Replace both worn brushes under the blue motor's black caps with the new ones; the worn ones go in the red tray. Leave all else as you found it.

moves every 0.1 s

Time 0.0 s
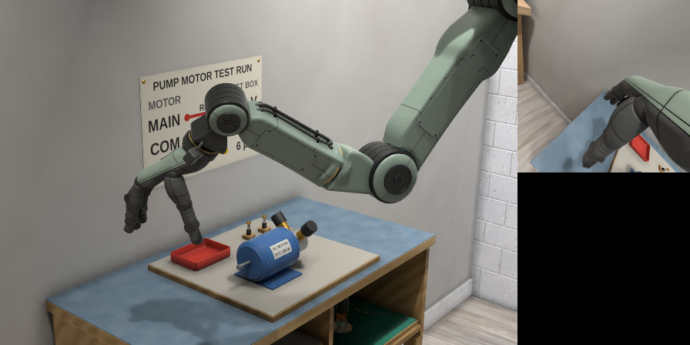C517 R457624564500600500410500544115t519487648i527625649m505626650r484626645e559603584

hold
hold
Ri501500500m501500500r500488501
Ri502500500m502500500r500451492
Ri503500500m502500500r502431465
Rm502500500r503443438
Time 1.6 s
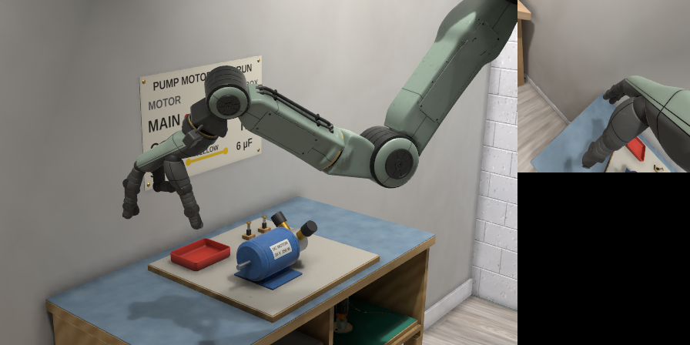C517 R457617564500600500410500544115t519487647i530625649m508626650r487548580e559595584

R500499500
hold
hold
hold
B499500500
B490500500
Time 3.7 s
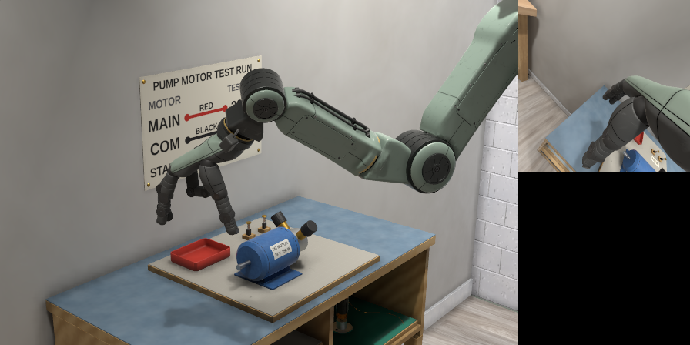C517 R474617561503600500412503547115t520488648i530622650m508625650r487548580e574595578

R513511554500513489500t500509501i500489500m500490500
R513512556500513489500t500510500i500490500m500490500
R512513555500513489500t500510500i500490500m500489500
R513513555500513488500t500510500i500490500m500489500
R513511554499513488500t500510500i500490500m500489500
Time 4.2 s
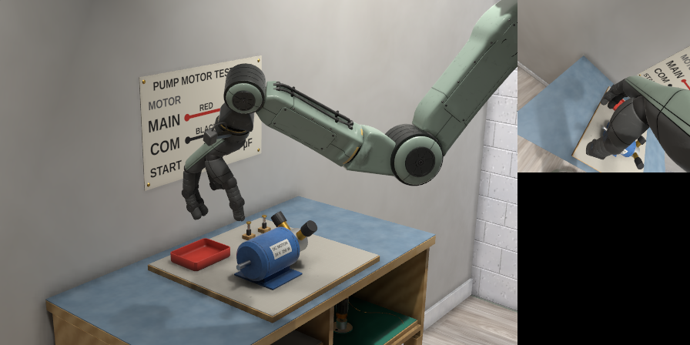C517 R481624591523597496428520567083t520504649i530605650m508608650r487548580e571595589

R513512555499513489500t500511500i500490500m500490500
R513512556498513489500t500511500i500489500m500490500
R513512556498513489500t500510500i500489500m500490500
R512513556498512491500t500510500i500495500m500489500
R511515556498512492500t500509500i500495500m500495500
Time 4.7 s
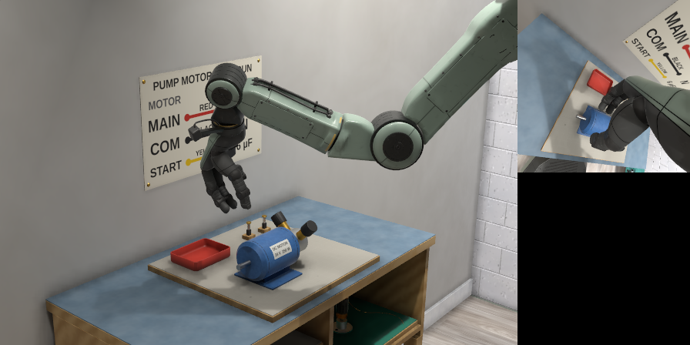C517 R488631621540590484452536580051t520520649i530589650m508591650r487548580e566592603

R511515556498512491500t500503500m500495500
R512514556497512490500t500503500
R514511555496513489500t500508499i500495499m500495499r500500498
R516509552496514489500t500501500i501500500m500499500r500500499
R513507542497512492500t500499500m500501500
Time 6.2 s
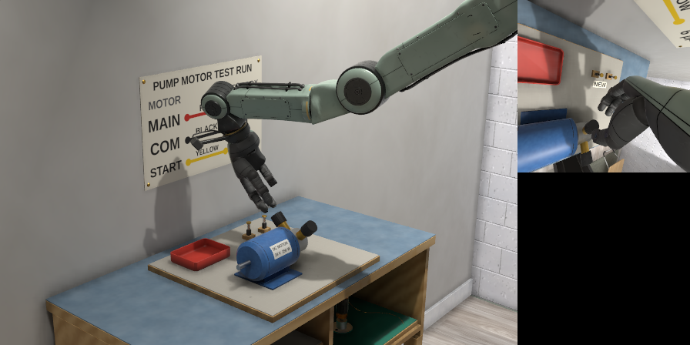C517 R505646665553571453501554584041t520526649i531586650m508586650r487548580e555572633

R504506496
R508511491
R510513489
R509513491500500499500
R508511493
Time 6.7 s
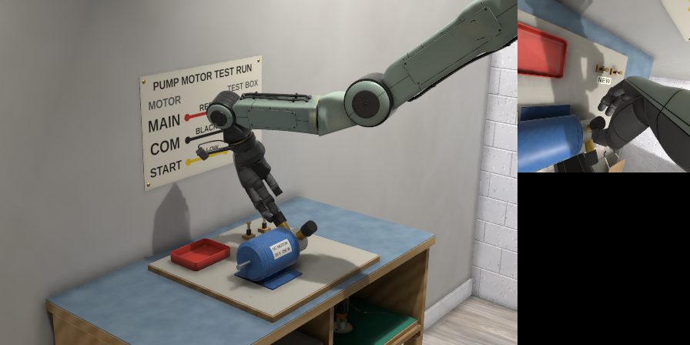C517 R508652661553571453501554584041t520526649i531586650m508586650r487548580e559579630

R506508495
R503504497
hold
hold
R500500500
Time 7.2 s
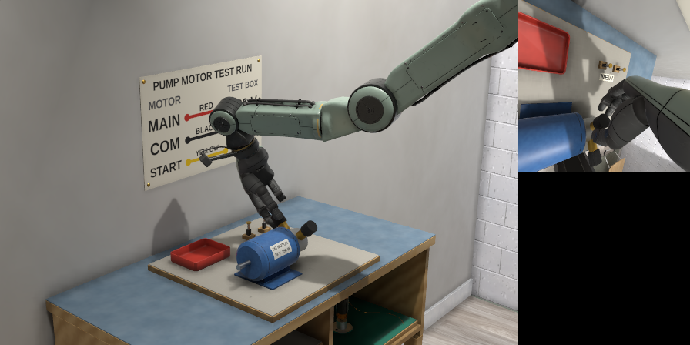C517 R510654660554570453502554584041t520526649i531586650m508586650r487548580e560581629

Rt500502500i500498500m500499500
R501500501t500505500i500495500m500495500
Rt500505500i500495500
R501499500t500504500i500495500m500495500
Rt500504500i500495500m500495500
Rt500504500i500495500m500495500
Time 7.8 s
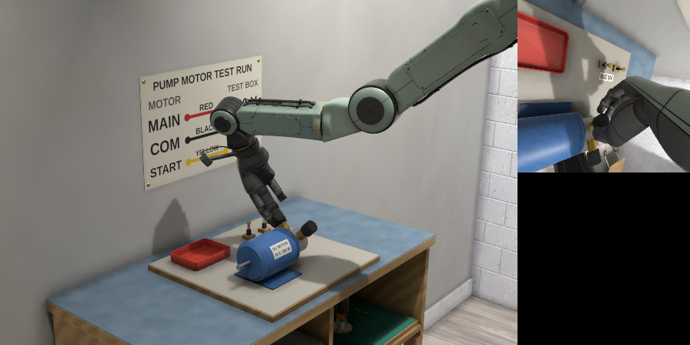C517 R510654660554570453502554584028t520532649i531579650m508580650r487548580e561581629

Rt500499500i500494500m500495500
Ri500494500m500495500
Ri500494500m500495500
Rt500505499i499497499m500498499
Rt501516496i498493497m500495497r500501497
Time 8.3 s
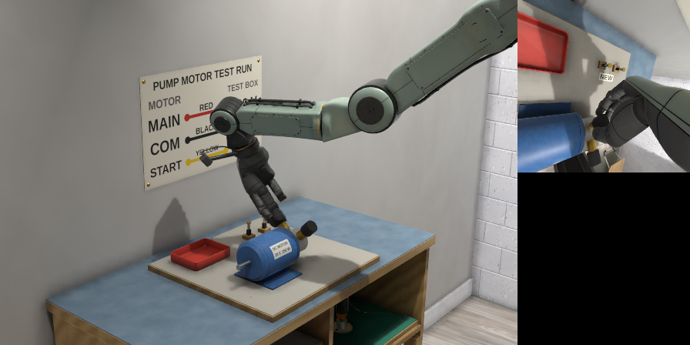C517 R510654660554570453502554584023t520531649i531572650m508574650r487548580e561581629

Rt502526493i498489496m500490495r500500496
R500500500500499501500t503528491i498487495m499488495
R500500500496494505500i498486495m499487495r500500497
R500501500491488508500t503527491i497485495r500500497
R500501500489486509500r500500497
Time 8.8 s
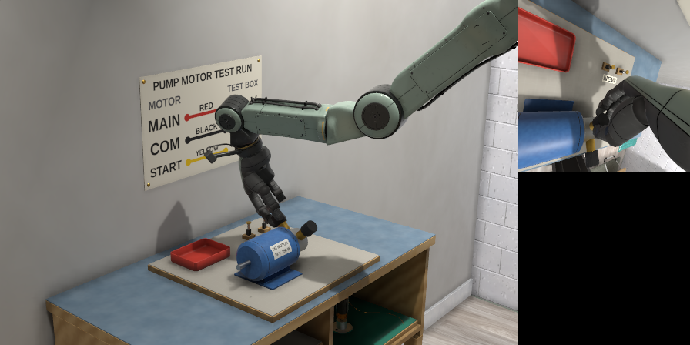C517 R510654660553571454491559580019t521534648i531572650m507572649r487549574e564585629

R499501500489486510500t500527491m500489495r500500497
R499501500489486510500r500501497
R499501500490486510500
R499500499489486510500t495527491m500491496r500501497
R499500499489485510500
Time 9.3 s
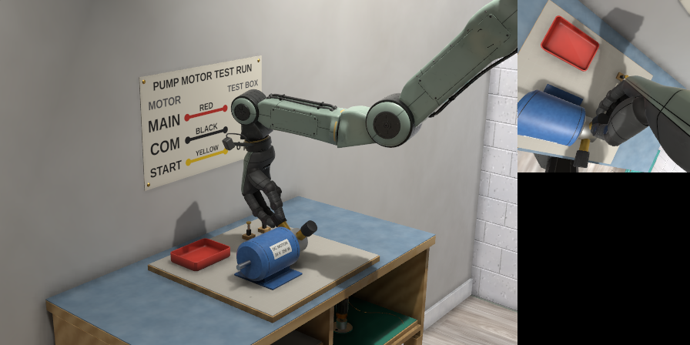C517 R510654660553571454460569560018t525535648i531573650m507571649r487549570e571589631

R499501499489485510500
R499501500490487509500t493526491r500502499
R500501500493492506500
hold
R500501501
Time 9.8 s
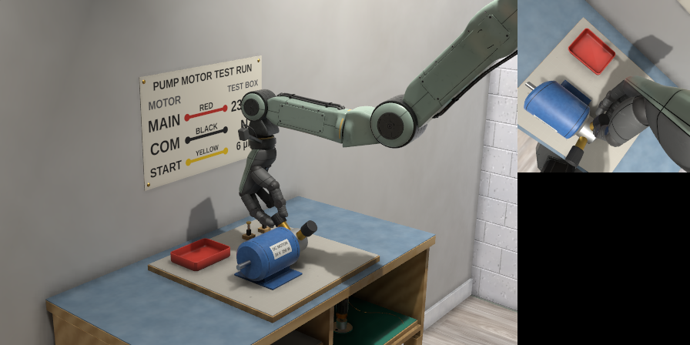C517 R510654659553571454442570541019t520534648i531571650m507573649r487552568e574590633

hold
R501501501499498501500t498525492i498488496m500490496r499500499
R501501501491488507500t498522493i498490496m500491496
R501500501483477514500t498520494i498491496m500492496
R501500501479473518500t498518495i498492497m500492497
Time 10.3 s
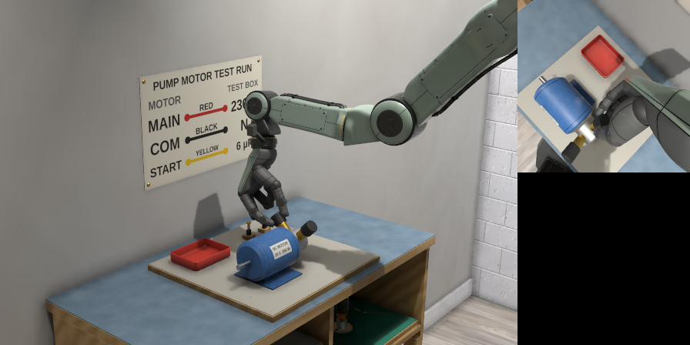C517 R510654659554571454429567519019t519534648i531572650m507574649r486552567e574589636

R501500502480474518500t498517495
R500500502487484512500t498516496i499492498
R500501502495494505500m500493497
Rt498516496
Ri498493498
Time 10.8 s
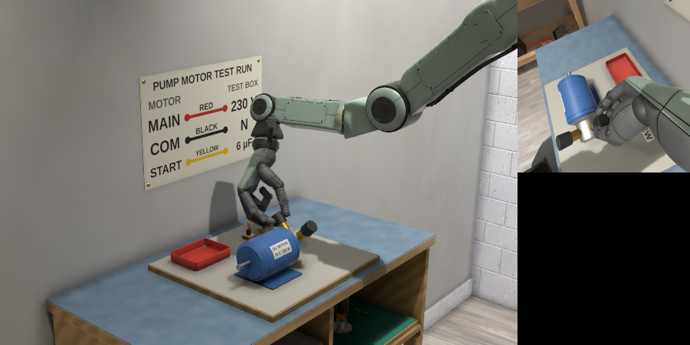C517 R510654659553571454417554487020t518534649i532571650m507573649r486552567e573585643

R500500500500500500500
hold
R500501501
hold
Rt499514497i499494498m500494498
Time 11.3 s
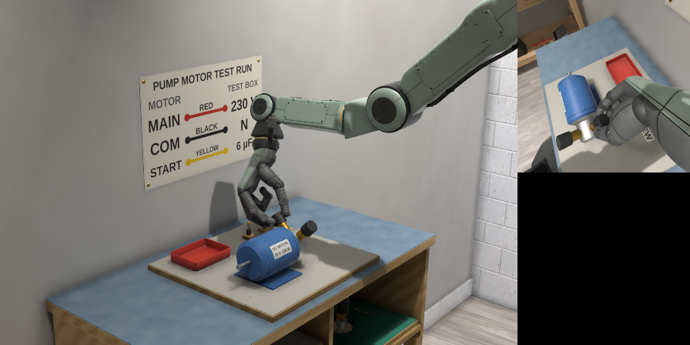C517 R510654659553571454417554486020t518534649i531571650m507574649r486552567e573585643

Rt500506499i499497499m500497499
Rt500499500i500501500m500500499
Rm500501500
Ri500501500m500501500
Rt499500500m500501500
Rt499499500i500502500m500502500
Rt500495499i500506499m500506500r500499502
Rt501494499i499511499m500507500r500498506
Rt501497500i499508500r501497508
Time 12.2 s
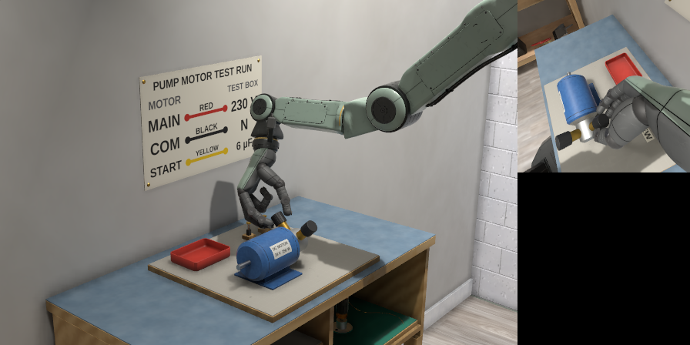C517 R510654659553571454417554487031t518529648i531577650m508579649r486551568e573585643

R500499500t501501500r501498508
R494492505500500499500t500503500r500499506
R487482513i500499500m501501500r500500504
R487482513t500501500
hold
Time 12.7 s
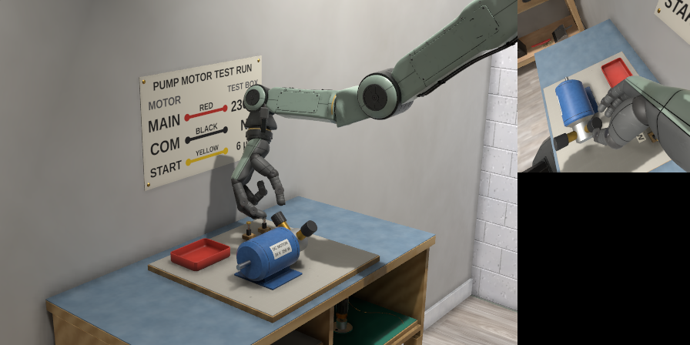C517 R506648663554570454417555487035t519529648i530583650m508583649r487548579e568578647

hold
hold
hold
hold
Ri500501500
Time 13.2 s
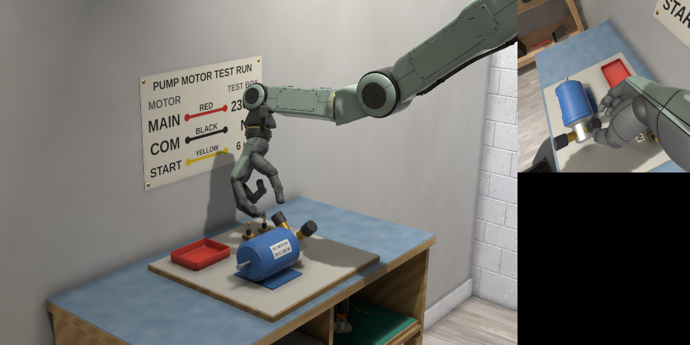C517 R506648663554571454417555487035t519529648i530583650m509583649r487548579e568578647

Rt500494502i499509502m499493496
Rt500480503i496523503m498477480
Rt500467500i493531500m499471459
Rt501467497i492530496m501480450
Ri493519496m501495468
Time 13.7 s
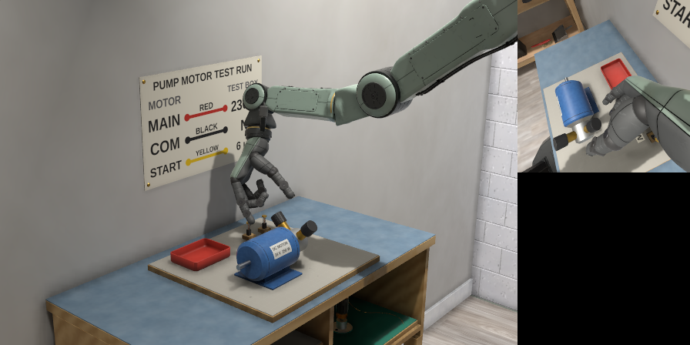C517 R506648663554571454417555487068t519497650i523616651m507553606r487548579e568578647

Rt500490498m501499487
Rm500500494
Rt500499500
R500500500501502499500t500506501i500498500
R500500501507510494500t500509501i500495501
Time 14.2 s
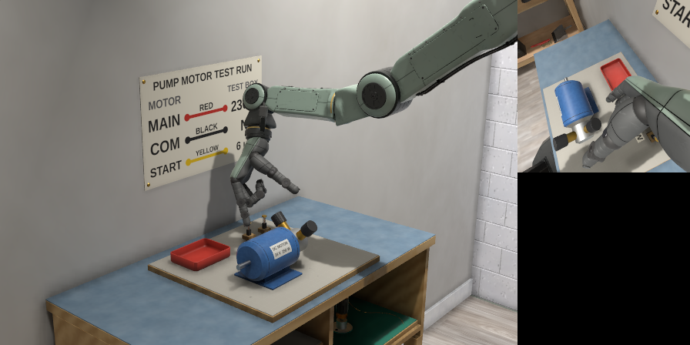C517 R506648663554570454417555488080t519488648i520622649m508553590r487548579e568578647

R500500501514518488500t500512501i500493501
R501500500517523484500i500494499
R501499499519525483500t501506500i500496498
R500500499519525483500t500503498
R500500500519525482500t500503498i500496499
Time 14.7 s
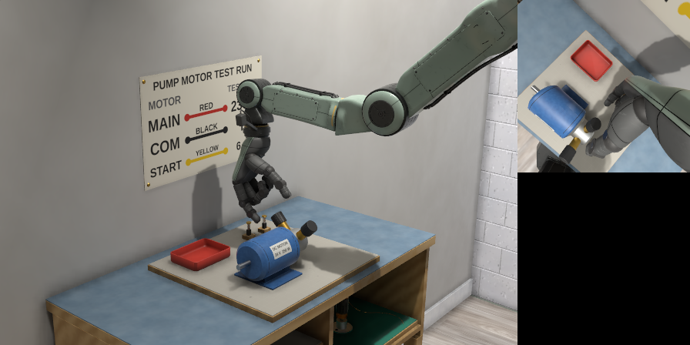C517 R506648664553571453441570539060t520502649i520609650m508553589r487548579e569585637

R500500500520526482500t500506500i500493500
R500499500520526482500t500509500i500490500
R500499500519524483500t500510500i500490500
R499499500518523483500t500511500i500490500
R500499499514518487500t500511500i500490500
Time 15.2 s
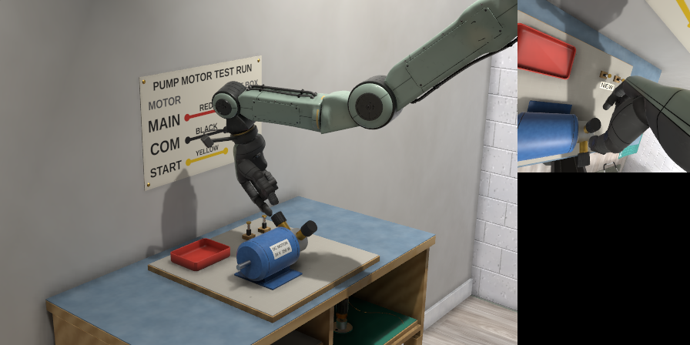C517 R506648664553571453493559580041t520514649i520596650m508553589r487548579e559578632

R500499500507508494500t500510500i500489500
Rt500509500i500495500
Rt500502500i500496500
Rt500503500
Rt500501500
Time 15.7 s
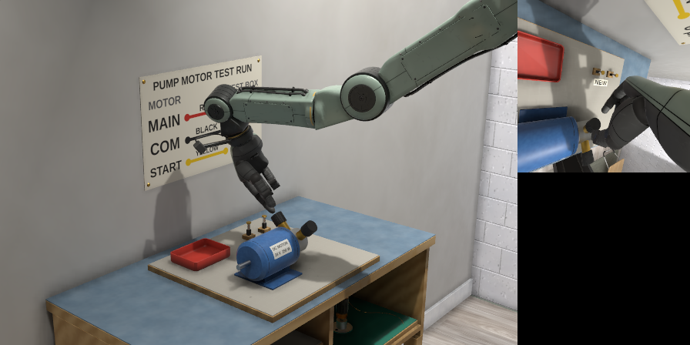C517 R506648664553571454501554584026t520525649i520586650m508553589r487548579e557576632

R501502498t500499500i499500500
R505508494t500501500
R509513491t500506499i500494499m500500499r500500499
R510512491t500502500i500499500m500500501r500500501
R508509493m500500501r500500501
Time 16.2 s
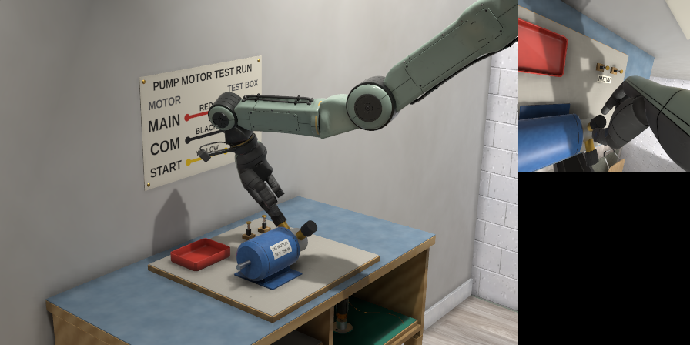C517 R510652661553571454501554584020t520529648i520583650m508552589r487548579e560581629

hold
hold
R500500500
hold
R500500500t500502500i500498500
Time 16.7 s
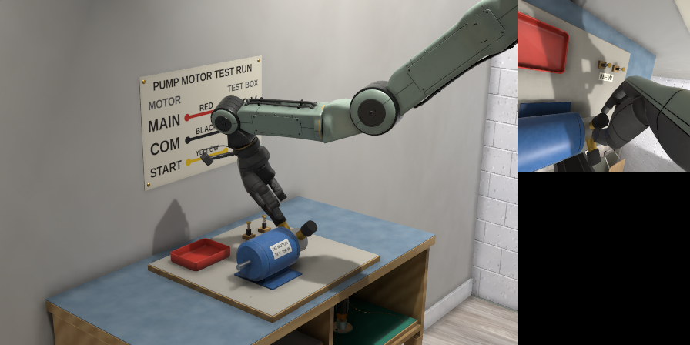C517 R511654660553571454501554584022t519528649i520585650m508552590r487548580e562582628

Rt500505500i500495500
hold
Rt500505500i501495500
Rt500504500i501495500
Rt500499500i501495500
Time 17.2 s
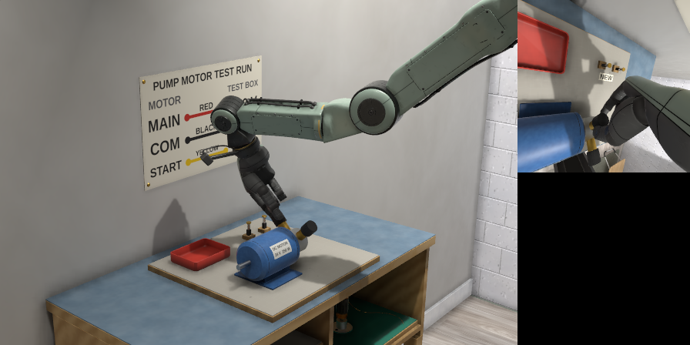C517 R510654660553571454501554584014t520533649i521579650m508552590r487548580e561582628

Rt500501500i500499500
Rt500507498i500494498m500500498r500500498
Rt501514497i501489497m500499496r500500496
Rt501516496i502486496
Rm500500496r500500496
Rt501515496i502485496m500500496r500500497
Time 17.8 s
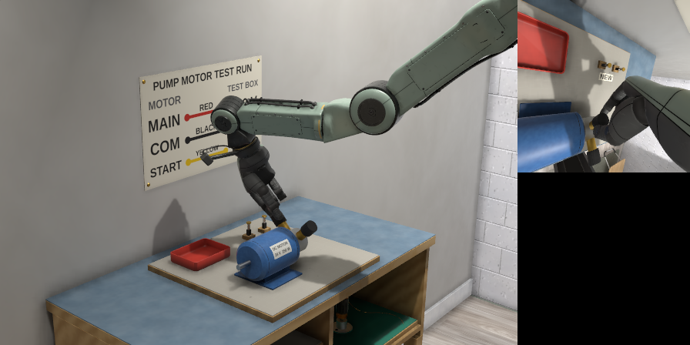C517 R510654660553571454501554584011t520535649i521577650m508552586r487548576e561582628

R500500500m500500496r500500497
Rm500500496r500501497
hold
Rt501512497i502488497m500500502r500500502
Rt500499500i500501500m500500504r500499504
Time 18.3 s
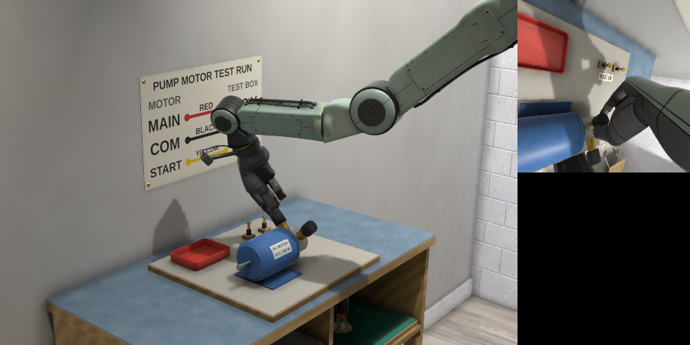C517 R510654660553571454501554584011t520534649i521577650m508552582r487549573e561582628

Rt500495500i500505500m500500505r500499504
Rm500500504r500499503
Rm500500504r500500503
Rr500500503
Rm500501502
Rt500505499i500495499r500500502
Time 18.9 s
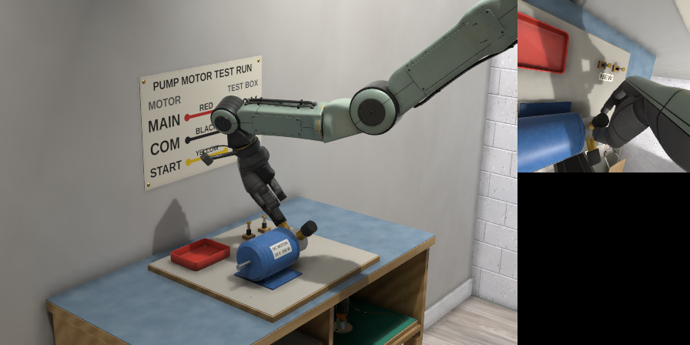C517 R510654660553571454501554584018t520530649i521582650m508552588r487548579e561582628

Rt501513498i501487498m500501502
Rt501519496i502481496
Rt498518496i503481495r500500501
Rt497517496
Rt497518496i504482495
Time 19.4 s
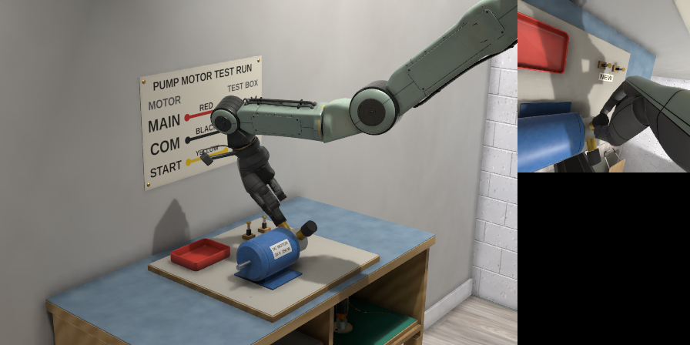C517 R510654660553571454501554584011t518535648i521577650m508553590r487548581e561582628

Rt498519495i505482494
Rt498520495i505481494m499500501
Rt499521496i504481494
Rt501521496i503481494m500500501r500500501
Rt503521497i501480495
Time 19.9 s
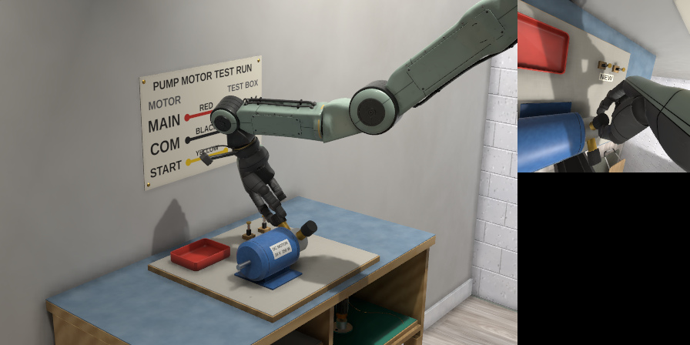C517 R510654660553571454501554584007t509538648i530574650m507553591r487548581e561582628

Rt505521497
Rt497503500i503498500
Rt496500500i504501499
Rt495498500i504502500
Rt500496500i501504500
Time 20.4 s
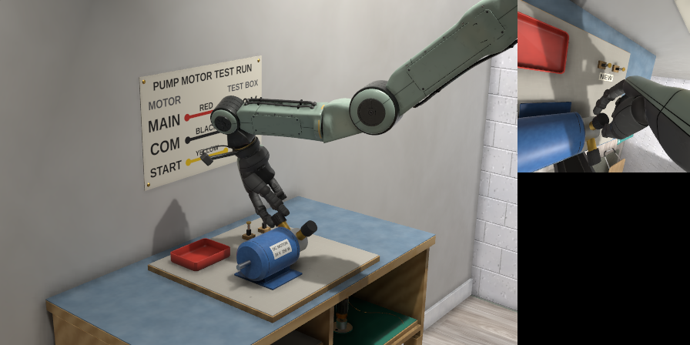C517 R511654660553571454501554584003t501541649i539571650m508553591r487548582e561582628

Rt507492500i494508500
Rt514491500i487509500
Rt516492500i484507500
Rt511498499i489501499
Rt506508498i495491498
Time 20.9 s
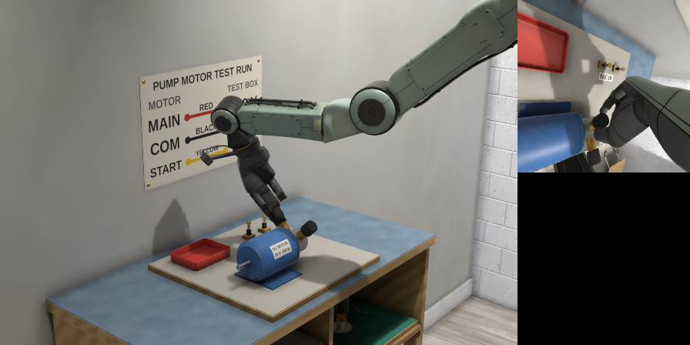C517 R510654660553571454501554584017t518531649i522581650m508553591r487548582e561582628

Rt503517497i500483497
Rt502519496i502482496
Rt498517496i503482495
Rt498518496i504482495
Rt498518495i505482494
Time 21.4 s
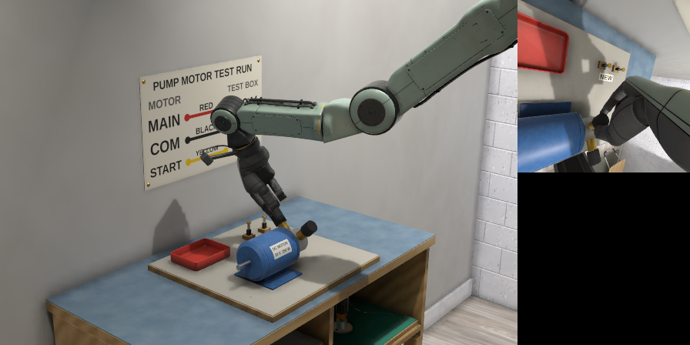C517 R510654660553571454501554584011t517535649i522576650m508553591r487548582e561582628

Rt498520495i505481494
Rt498521496i504481494
Rt499521496i503481494
Rt501522496i502480494
Ri500480494
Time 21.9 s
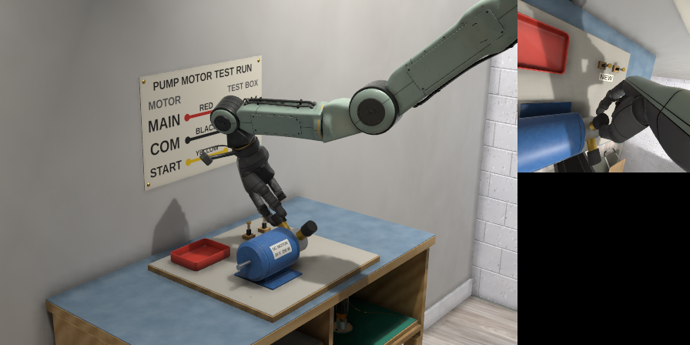C517 R510654660553571454501554584004t506540648i532572650m508553591r487548582e561582628

Rt506520497i497481494
Rt498500501i503500500
Rt496497501i504503500
Rt498496500i503504500
Rt503494500i497507500
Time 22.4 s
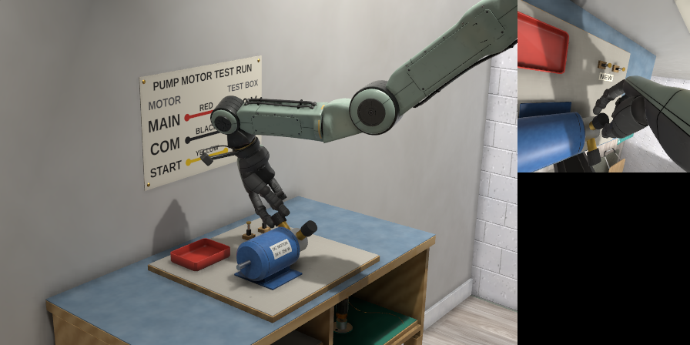C517 R511654660553571454501554584003t500540649i539572650m508553591r487548582e561582628

Rt511491500i489509500
Rt516491500i485508500
Rt514495500i487503500
Rt508504499i493495499
Rt504514497i499486497
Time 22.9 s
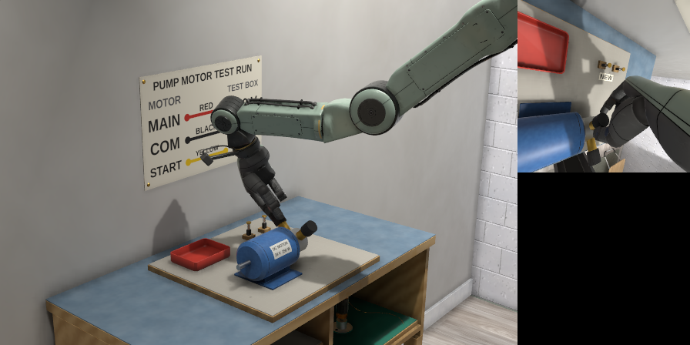C517 R510654660553571454501554584015t519532649i521579650m508553591r487548582e561582628

Rt503519496i502482496
Rt498518496i502482496
Ri503482495
Rt497518495i504482494
Rt498519495i505482494
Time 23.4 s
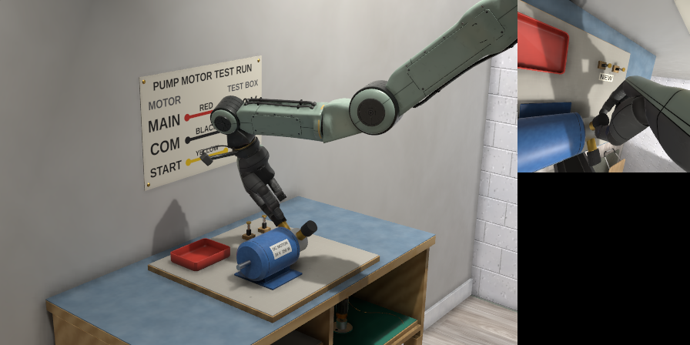C517 R510654660553571454501554584010t515535649i523576650m508553591r487548582e561582628

Rt499520495i505481494
Rt500521496i504481494
Rt501522496i502481494
Rt502522497i499481494
Ri497481495
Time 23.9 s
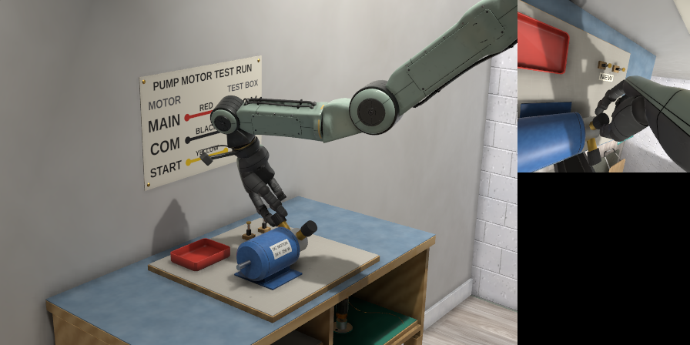C517 R510653660553571454501554584003t505541649i534571650m508553591r487548582e561582628

Rt497503500i503498500
Rt496499500i505501500
Rt496498500
Rt500496500i500505500
Rt508492500i493508500
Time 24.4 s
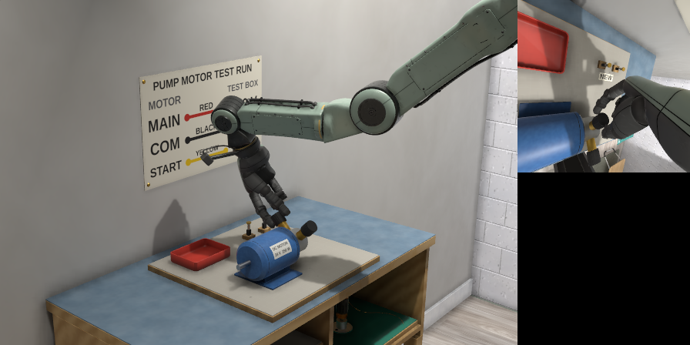C517 R511654660553571454501554584006t501538649i537574650m508553591r487548582e561582628

Rt515491500i486509500
Rt516493500i485506500
Rt511500499i491499499
Rt506510498i497490498
Rt503518496i501482496
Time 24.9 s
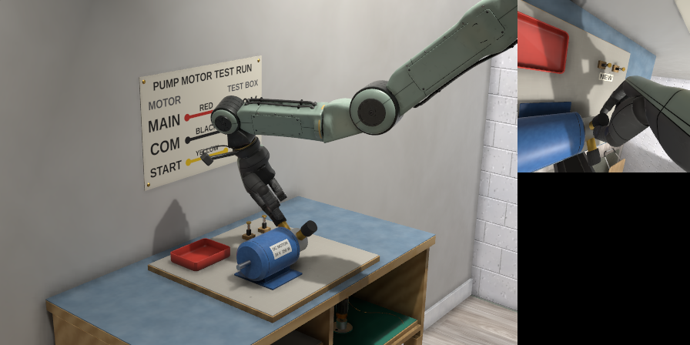C517 R511654660553571454501554584012t520534648i521578650m508553591r487548582e561582628

Rt498518496i502481496
Ri503482495
Rt498518495
Rt498519495i504482494
Rt499520495i505482494
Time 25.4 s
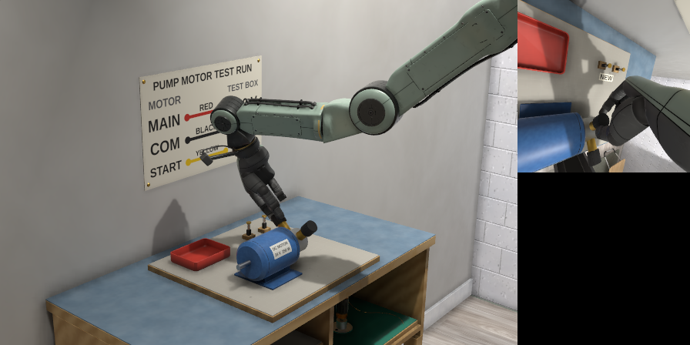C517 R510654660553571454501554584010t514535648i525576650m508553591r487548582e561582628

Rt499521496i504481494
Rt501521496i503481494
Rt502521497i501481494
Rt504521497i499481494
Rt497503500i503497500
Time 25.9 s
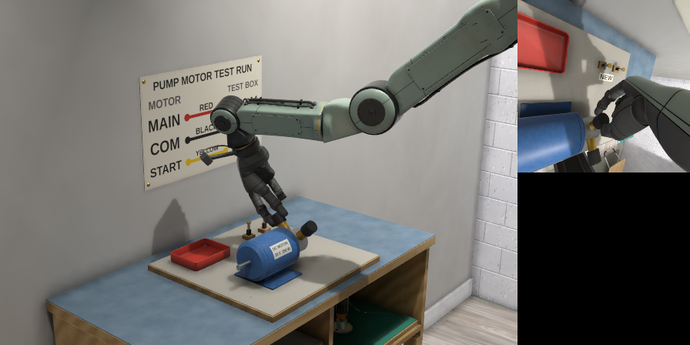C517 R510653660553571454501554584002t505541649i535570650m508553591r487548582e561582628

Rt496500500i503500500
Rt495498500i504502500
Rt499497500i502503500
Rt505493500i496507500
Rt513491500i488509500
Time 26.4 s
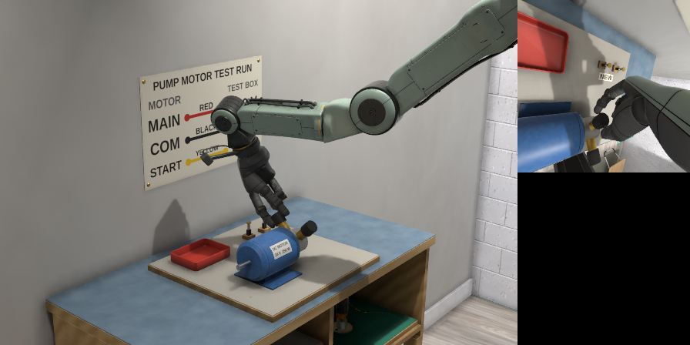C517 R511654660553571454501554584009t504536649i536576650m508553591r487548582e561582628

Rt516492500i484508500
Rt513497500i488502500
Rt507506499i494493499
Rt504515497i500484497
Rt503519496i502482496
Rt498518496i503482495
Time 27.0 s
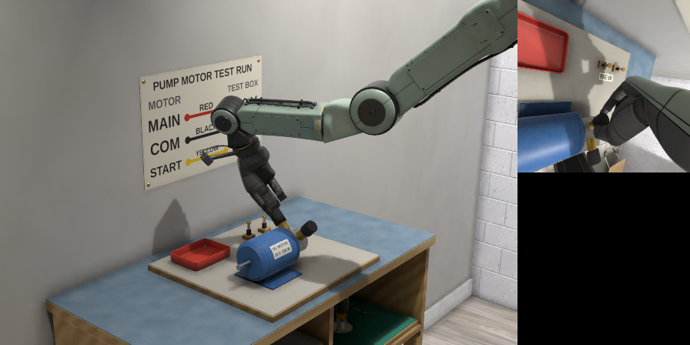C517 R510654660553571454501554584011t519535649i521577650m508553591r487548582e561582628

hold
Rt497518495i504482494
Rt498519495i505481494
Rt498520495i505481494
Rt499521496i503481494
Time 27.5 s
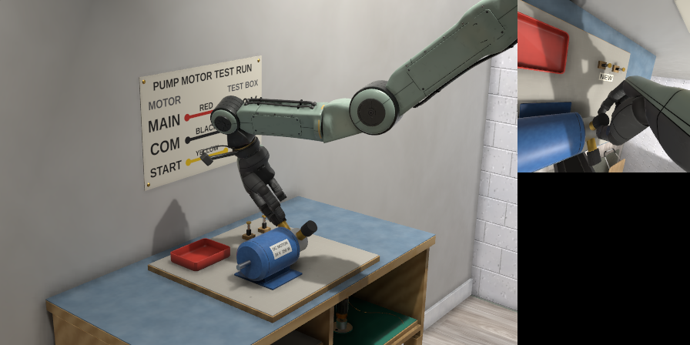C517 R510654660553571454501554584009t512536648i528575650m508553591r487548582e561582628

Rt501522496i501480494
Rt503522497i500480494
Rt505521497
Rt497502500i503499500
Rt496498500i504503500
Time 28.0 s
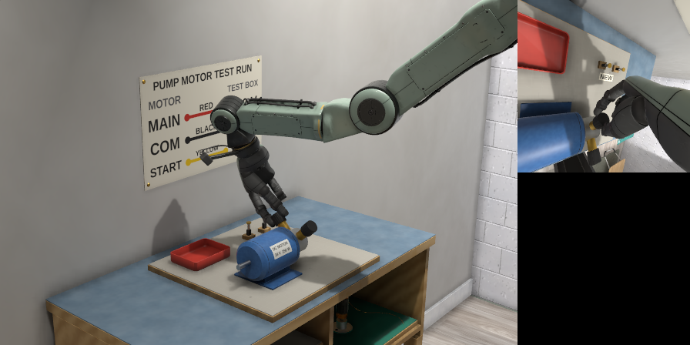C517 R510653660553571454501554584000t503543649i536569650m508553591r487548582e561582628

Rt497497500
Rt502494500i498506500
Rt510491500i491508500
Rt516491500i485508500
Rt515493500i486505500
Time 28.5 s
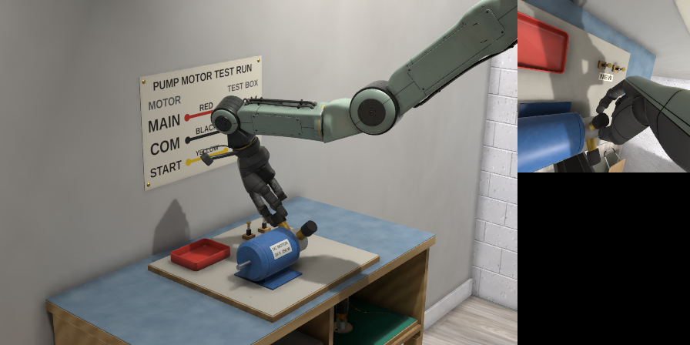C517 R511654660553571454501554584012t508535649i532578650m508553591r487548582e561582628

Rt509502499i492498499
Rt505512498i498488498
Rt502519496i501482496
Rt498518496i502482496
Ri503482495
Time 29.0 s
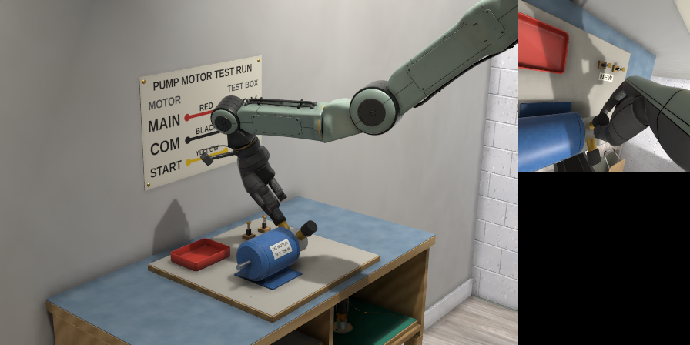C517 R510654660553571454501554584011t519535648i521577650m508553591r487548582e561582628

Rt498518495i504482494
Rt498519495i505482494
Rt498520495i505481494
Rt499521496i504481494
Rt500522496i502481494
